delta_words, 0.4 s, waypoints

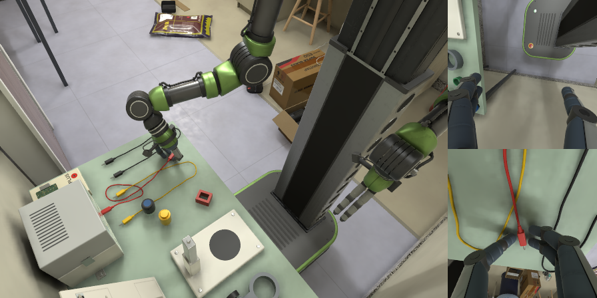R -148 855 592, 4 99 10, -82 -2 57, 19, tips 0 -19 146, 12 19 147, -12 16 147. L 392 722 364, -16 98 -11, 79 20 58, 126, tips 0 75 145, 12 -74 147, -12 -74 147. Base. Camera 873, 4 81 59, 100 -4 0

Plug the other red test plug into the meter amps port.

R right 1 down 3 tipaway 0 close 16t500509500i500494500m500491500 L right 0
